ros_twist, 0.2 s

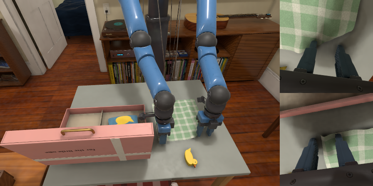R 674 -81 16, 7 2 -100, -100 1 -7, 36. L 664 118 16, 9 -4 -100, 1 100 -4, 38. Base. Camera 1067 -193 662, -74 3 -68, 6 100 -2

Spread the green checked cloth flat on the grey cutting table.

right_twist: {linear: {x: 0.010, y: -0.002, z: 0.005}, angular: {x: 0.01, y: 0.05, z: 0.00}}
right_gripper: {position: 0.036}
left_twist: {linear: {x: -0.001, y: 0.013, z: 0.007}, angular: {x: 0.00, y: 0.00, z: 0.00}}
left_gripper: {position: 0.038}
cmd_vel: {linear: {x: 0.000, y: 0.000}, angular: {z: 0.00}}
